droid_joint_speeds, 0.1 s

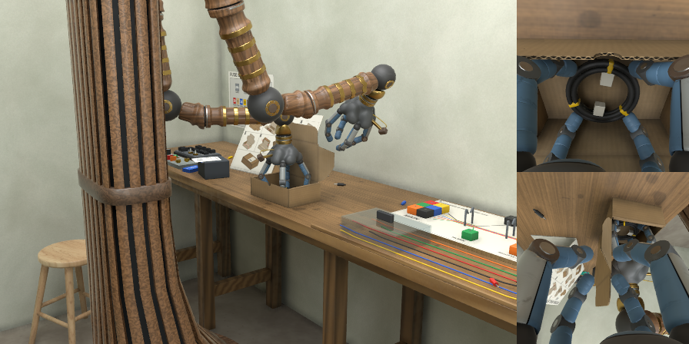R joints -12 18 21 88 30 -115 -148, 627 -118 230, -14 58 -81, -85 34 39, 44, tips 0 -32 179, 32 0 179, 0 32 179, -32 0 179. L joints -84 1 60 89 -3 -88 -15, 509 45 31, 4 1 -100, -77 64 -2, 99, tips 0 59 178, 59 0 178, 0 -59 178, -59 0 178. Torso joints 628. Base. Camera -645 -1663 594, 51 83 -23, 85 -52 -1

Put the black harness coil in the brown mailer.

[0.00, 0.00, 0.00, 0.00, 0.00, 0.00, 0.00, 0.77, 0.000, 0.000, 0.000, 0.000, 0.000, 0.000, 0.000, 0.000, 0.000, 0.000, 0.000, 0.000, 0.02, 0.03, 0.01, -0.03, -0.02, -0.01, -0.03, 0.57, 0.000, 0.000, 0.000, 0.000, 0.000, 0.000, 0.000, 0.000, 0.000, 0.000, 0.000, 0.000, -0.001, 0.000, 0.000, 0.00]
